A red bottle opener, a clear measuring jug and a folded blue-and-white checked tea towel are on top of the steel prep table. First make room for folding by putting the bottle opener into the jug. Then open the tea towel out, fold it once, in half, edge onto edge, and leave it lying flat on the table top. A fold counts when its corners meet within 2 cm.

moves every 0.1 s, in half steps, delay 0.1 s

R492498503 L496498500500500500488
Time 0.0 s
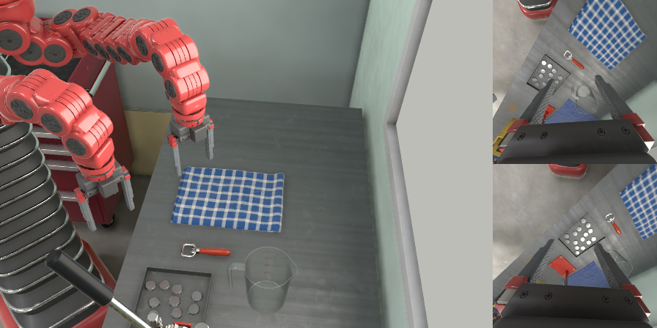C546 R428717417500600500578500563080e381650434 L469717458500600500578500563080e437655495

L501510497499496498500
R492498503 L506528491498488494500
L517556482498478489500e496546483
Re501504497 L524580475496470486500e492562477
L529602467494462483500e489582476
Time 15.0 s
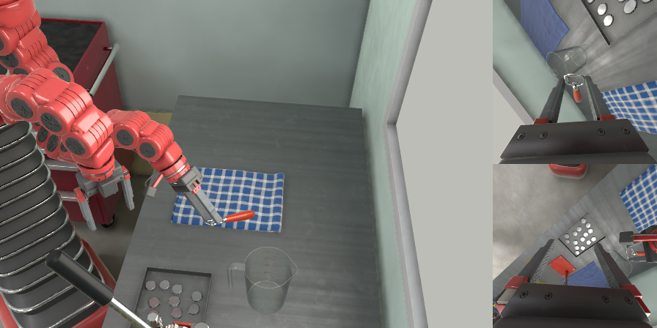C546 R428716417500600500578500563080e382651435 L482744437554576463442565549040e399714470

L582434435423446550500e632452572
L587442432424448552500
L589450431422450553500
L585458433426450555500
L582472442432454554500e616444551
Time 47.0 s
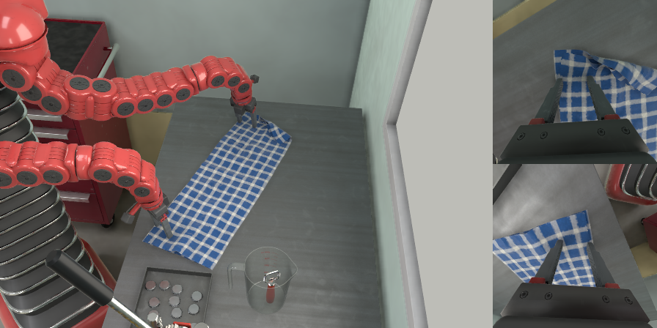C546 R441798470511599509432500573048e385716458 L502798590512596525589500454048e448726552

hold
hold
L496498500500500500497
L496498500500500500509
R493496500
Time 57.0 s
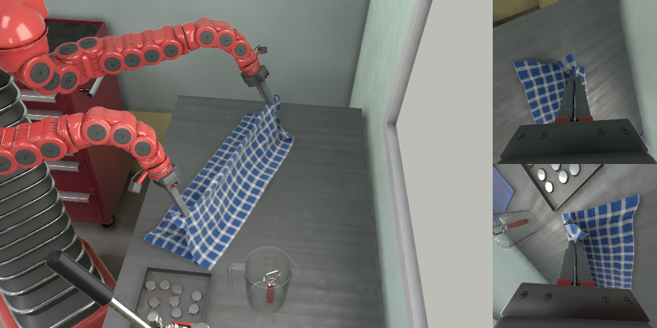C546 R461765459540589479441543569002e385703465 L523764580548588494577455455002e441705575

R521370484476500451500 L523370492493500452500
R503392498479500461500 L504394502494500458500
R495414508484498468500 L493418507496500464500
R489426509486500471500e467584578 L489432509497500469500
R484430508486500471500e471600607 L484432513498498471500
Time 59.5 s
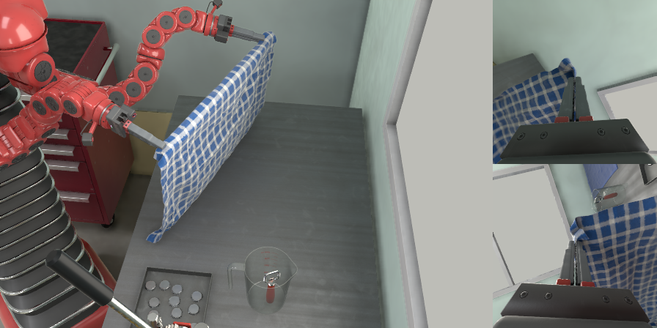C546 R451709465586524456495591541003e358726509 L513709587597524493520411459002e423727565

hold
hold
hold
R508514490502500506500 L513516494499500506500
R524532482505500511500 L526534485499500513500
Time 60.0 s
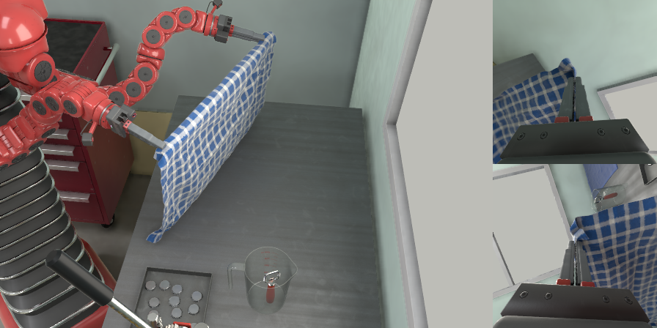C546 R451709465586524456495591541003e358726509 L514709587597524493520411459002e423727565

R546558472510500520500 L547558474498502523500
R563578464512500526500 L564578466495504529500
R571590459513500527500 L573588462495506532500
R571598459513500527500 L575596461494506530500
R568600458512500523500 L572596460495506525500
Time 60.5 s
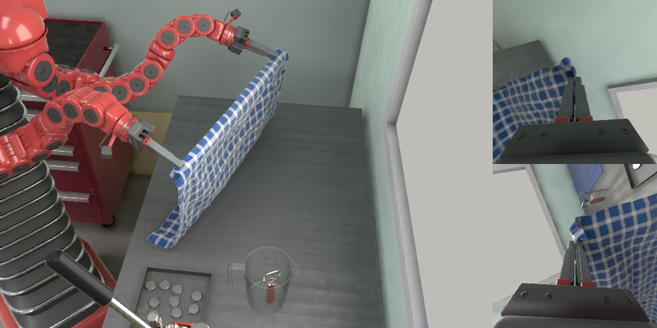C546 R463723459581539457483587547003e367726498 L526723581591541489534415460002e427725568

R568596458512498518500 L569596463494504520500
R567596456510498515500 L567596464495504518500
R563600461509498513500 L563598464495502515500
R550608467509500518500 L549604473498502518500
R529616479514500525500 L529610481500500526500
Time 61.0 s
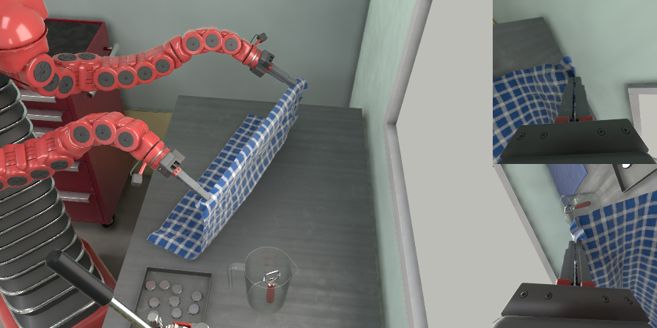C546 R478743451576552460472581552003e378726479 L541743572584552484544419462002e435720573

R487616499520500535500 L488612503505498537500e538450504
R447616518524500544500 L448606519511498546500e524440504
R421606532526500547500 L420598535513496549500
R415596541523500547500 L411590539513498549500
R418590539522500545500 L416588536513498546500
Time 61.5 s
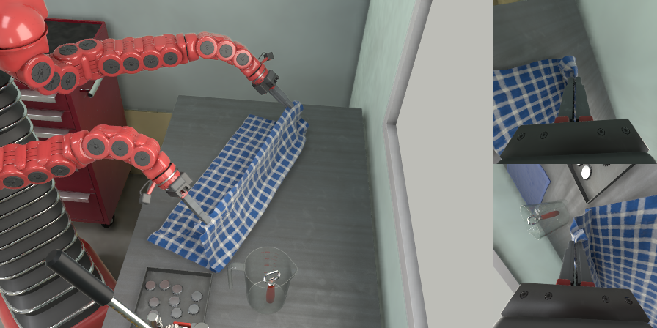C546 R474766453560574469454563562002e383722471 L536767574566574487564435459002e440711575

R427586535521500544500 L427582531513498542500
R441572526518500536500 L443568525510498534500
R452556522514500529500 L455550519507498526500
R469528515 L469528511
R484510508505500508500 L481512508503500508500
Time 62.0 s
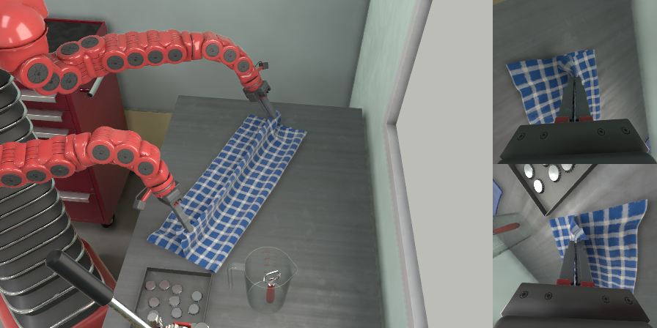C546 R461782459538590480440541569002e384720468 L523782580545589494579457456002e444707574

hold
hold
hold
hold
hold
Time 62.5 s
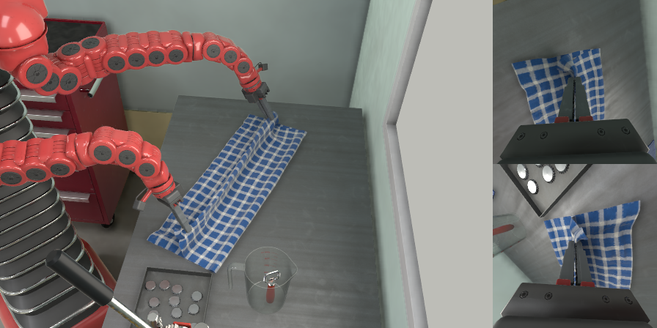C546 R460783459536591481439538570002e385719468 L522783580543590494579459455002e445708574

hold
L497492499
hold
hold
hold
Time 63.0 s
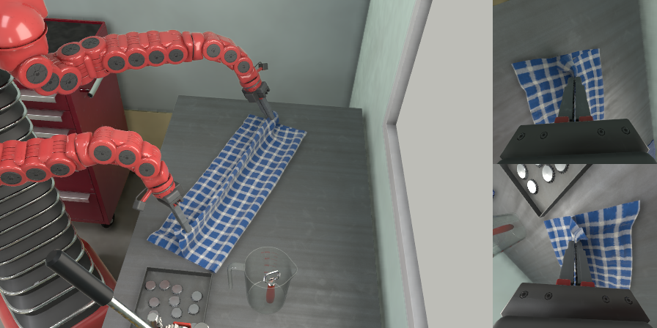C546 R460783459536591481439538570002e385719468 L522783580544590494579459455002e445708574

hold
R489498502504500502500 L492498503505498504500
R483500506510498505500 L484500505513498508500
R474504512520498509500 L475502509521496515500
R469504515528496513500 L467502512529494519500
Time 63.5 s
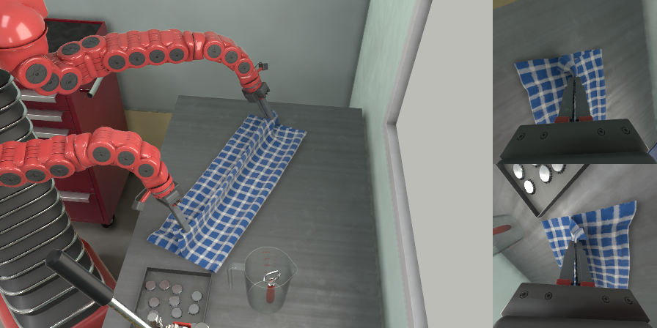C546 R459784460534593486438534571002e385719466 L521783581541591500581464454002e446704571

R464504518533496514500 L460506512535492525500e515512450
R462502522536496515500 L461502513538492525500
R462504522536496515500 L461506513535492525500
R464502521533496514500 L468498516533494521500e519530449
R469502518526496511500 L470498512527494520500
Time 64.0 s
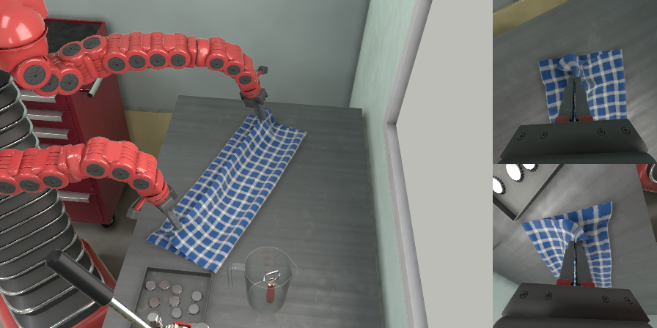C546 R452785464526596507434512575002e385720459 L515785584526594522587487452002e449704562

R478500514520496509500 L478498510521496515500
R487498509 L484498505513496508500
hold
hold
hold
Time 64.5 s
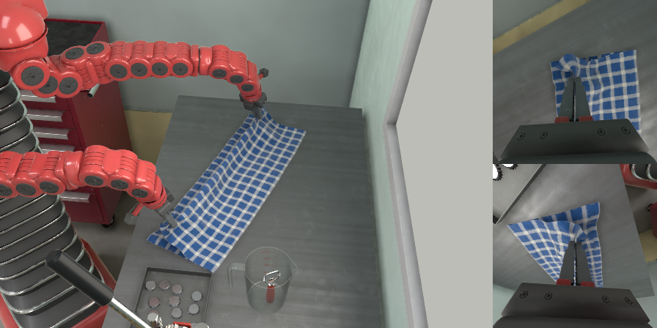C546 R449785466521596518433500574002e385719454 L512785585517593533589500454002e452707556

R496498500
L496496500
L494498499
hold
hold
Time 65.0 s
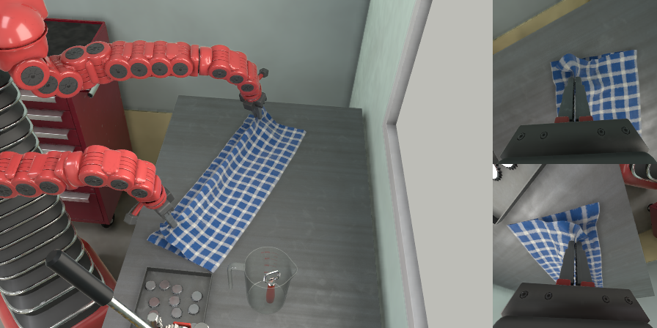C546 R449786466521596518433500574002e385719454 L511785585517593533589500454002e452707556

hold
R489496505500500500540 L489496505500500500540e494508509
R479496509500500500540 L479496509500500500540
R473496513500500500540e489520505 L473494513500500500540e475520521
R472492511500500500531e483514506 L472490511500500500540e471524519
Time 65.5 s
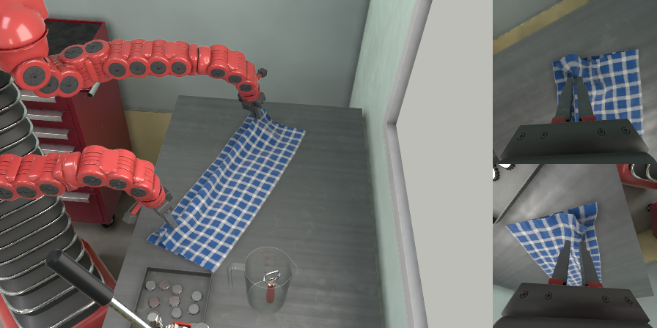C546 R448785467521596518432500574024e384721454 L510785586517593534589500454015e450707557

R476486511e488498500 L475484509e476522518
R481480508e492490498 L483480506e483504511
R489480505 L489480505
hold
R496494500
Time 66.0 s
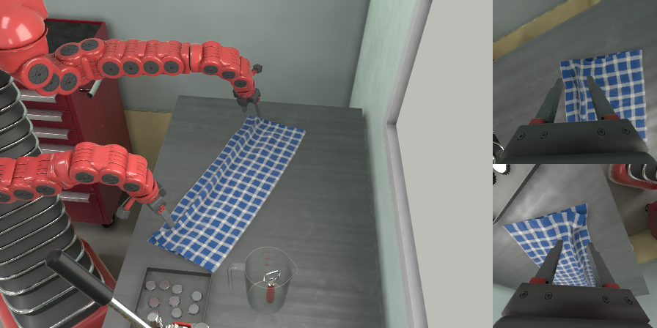C546 R444783469521596518433500574048e380723455 L506783587517593534589500454048e445709560

hold
hold
hold
hold
hold
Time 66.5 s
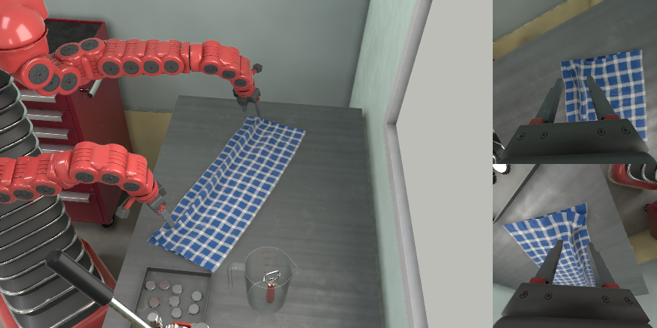C546 R444783469521596518433500574048e380722455 L506783588517593534589500454048e445708560

L497496499
hold
hold
R508508509503500498472 L495506484494502502472
R518518520506500494500 L489518469489502505500
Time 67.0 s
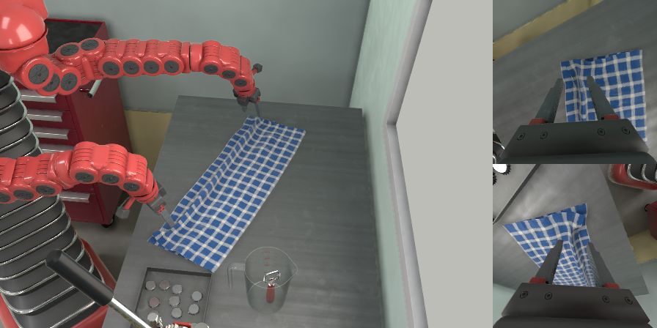C546 R444783469521596518433500574048e380722455 L506783588517593533589500454048e445708560

R524530525507500493500 L488530455485502507500
R525536527507500493500 L489536454485502507500
R518536517506500494500 L493538467489500505500
R512536507 L497536481
R504538502 L499534491
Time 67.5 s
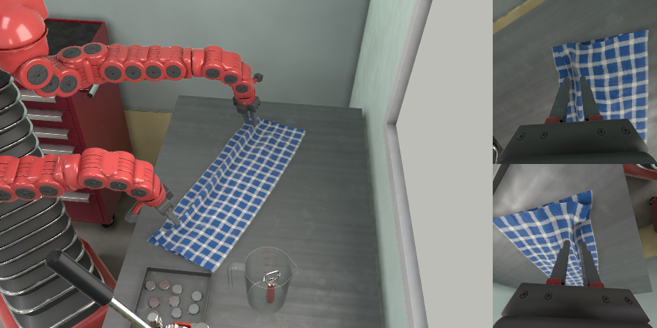C546 R449790473524594523432500574020e382724455 L505790580513596525588500453020e447713559

R503536501 L501534494
R502532499 L500532500
R497530499 L499530498
R496520498 L497520499
R497508499
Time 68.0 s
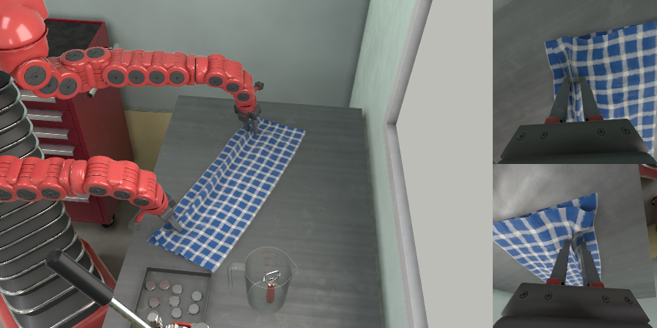C546 R450797473525594523432499574020e383726455 L506797579513596524588500453020e448716558

L496500500
hold
hold
hold
hold
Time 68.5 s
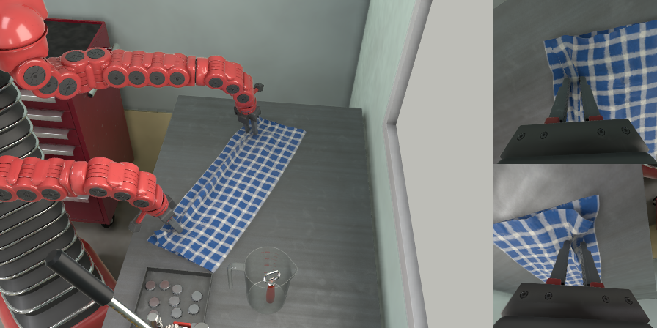C546 R450798473525594523433500574020e383726455 L506798579513596524588500453020e449717557

L496498500
R496500500 L496500500
hold
hold
R497500499500500500540 L497498499500500500540
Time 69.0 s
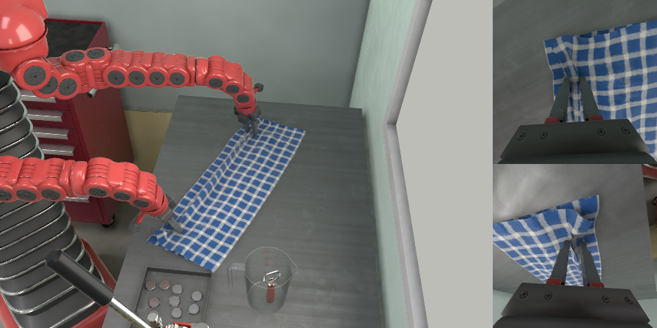C546 R450798473525594523433500574020e383727455 L506798579513596524588500453020e449717557

R497500502500500500540 L496498500500500500540
R497500502500500500540 L496500500500500500540
R493500504500500500536 L494500502500500500538
R493502504 L494500502
R493502504 L494500502
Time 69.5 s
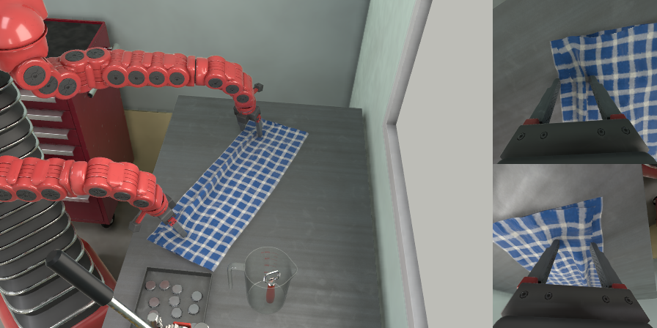C546 R450798473525594523433500574068e383727455 L505798579513596525588500453065e449717558

L495500503
R495502503 L495500503
hold
R495502503
hold
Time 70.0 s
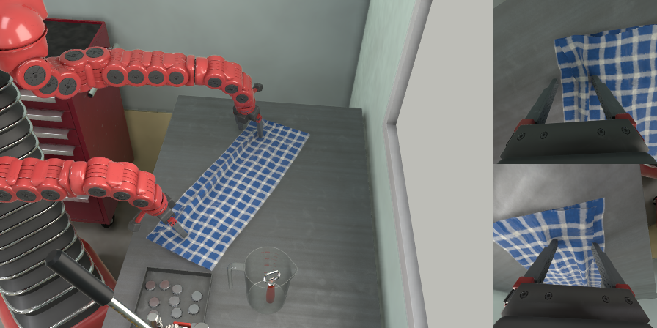C546 R450798473525594523433500574068e383727455 L505798579514596524588499453068e448717558

hold
R497480502 L494480502
R496460505 L493458497
R506438520502500496500 L486436483497500502500
R515434538506500494500 L474428457493500504500
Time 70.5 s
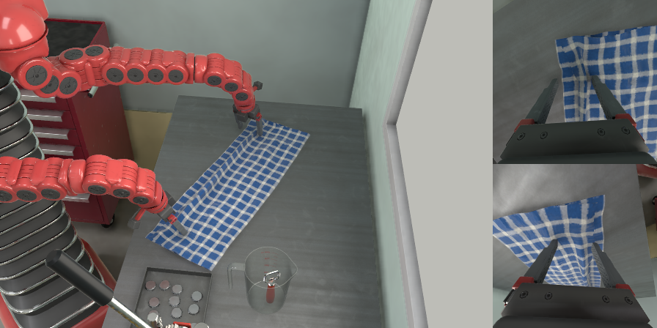C546 R450794474525594523433500574068e383726455 L505795579513596524588500453068e448716559

R531444566510500489500 L455442427488500508500e474478489
R542460587511500488500 L445462400485500510500
R550472599512500485500 L436480387482500512500
R550478596512500485500 L440482389480500510500
R540482579511500488500 L447486408485500510500
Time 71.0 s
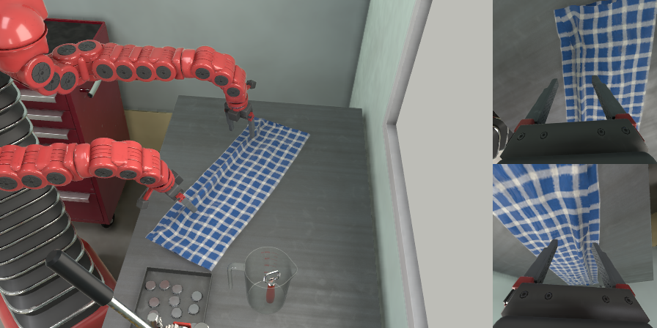C546 R458785489532590529433500574068e386720461 L496786562508598516588500453068e441711556

R529486560510500489500 L460486431488500508500
R516490535 L474492457
hold
hold
L494498499
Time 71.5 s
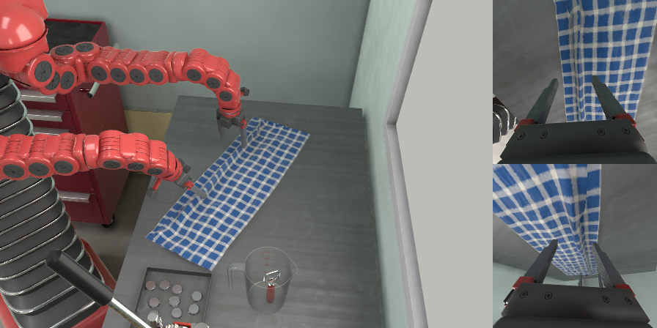C546 R464784498537587534433500574068e389717467 L490784551505599510588500453068e437711552

hold
hold
hold
hold
R494496499 L497498499
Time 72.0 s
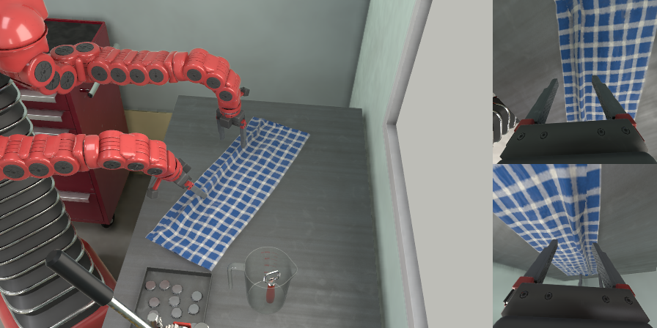C546 R464784499537587534433500574068e389717468 L490784551505599510588501453068e437711552

hold
hold
hold
R495500503501500497460 L490500485492500503460
R496502505502500496460 L483504470487500506460
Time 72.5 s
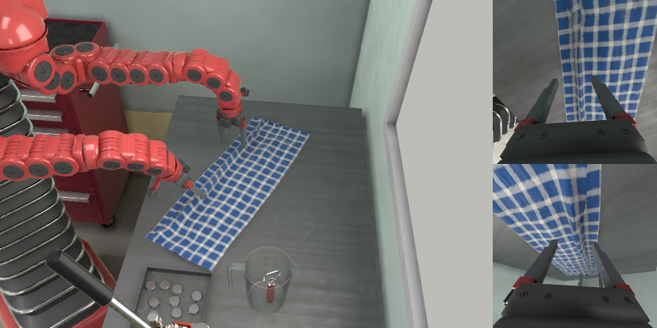C546 R463784498537587534433500574068e389718467 L490784551504599510588501453068e438711552

R495506508504502495460 L476506451480500510460
R497506507506502494460 L474508441474500512464e508508502
R497508509506500491472 L473508436473500513500e514502507
R496510512507500493500 L471508438473498513500e516498514
R498518508506500494500 L478514448476500511500e515498509
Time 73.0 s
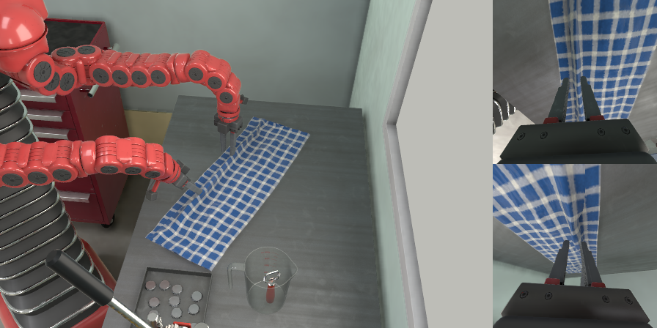C546 R463786500540584536433500574022e386723467 L485787540497600494588500453022e438713552

R500522504504500495500e499510498 L486522459484500508500e518496505
R500532500502500496500e499514498 L495530477491500504500e516500499
R503534498e507510500 L501534487
R504534495 L506534491
R504532495 L509530492
